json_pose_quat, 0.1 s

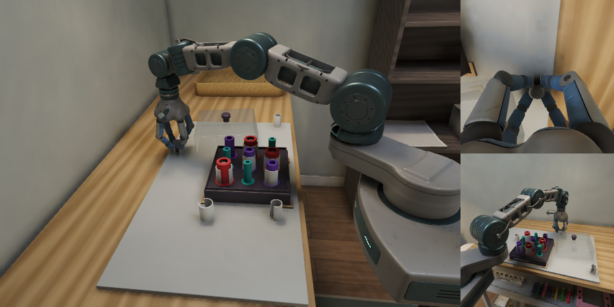R 675 -323 56, 0 0 -100, 72 -69 0, 26, tips 0 -22 158, 21 0 158, 0 23 158, -25 0 157. Base. Camera 370 536 552, 12 -84 -52, -99 -12 -4
{"arm": {"position": [0.675, -0.323, 0.056], "rotation": [0.001, 0.920, 0.392, 0.000], "gripper": 0.026, "thumb": [0.000, -0.022, 0.158], "index": [0.021, 0.000, 0.158], "middle": [0.000, 0.023, 0.158], "ring": [-0.025, 0.000, 0.157]}, "base": [0.000, 0.000, 0.000]}

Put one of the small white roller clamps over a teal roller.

{"arm": {"gripper": 0.010, "thumb": [0.000, -0.021, 0.158], "index": [0.020, 0.000, 0.158], "middle": [0.000, 0.022, 0.158], "ring": [-0.021, 0.000, 0.158]}}
